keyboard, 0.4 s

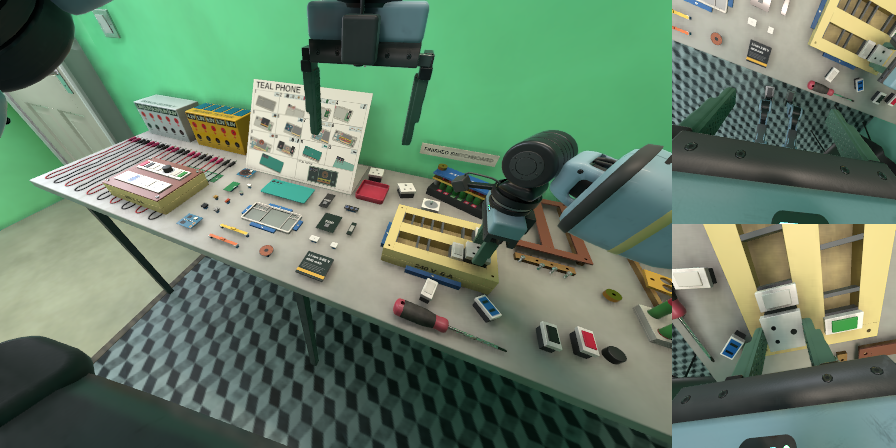R 298 383 320, 0 100 0, 39 0 92, 43. L 32 126 310, 0 100 0, 97 0 -26, 110. Base. Head 15 44. Camera 458, 0 69 72, 100 0 0

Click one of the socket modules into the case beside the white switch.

R> f31 x10
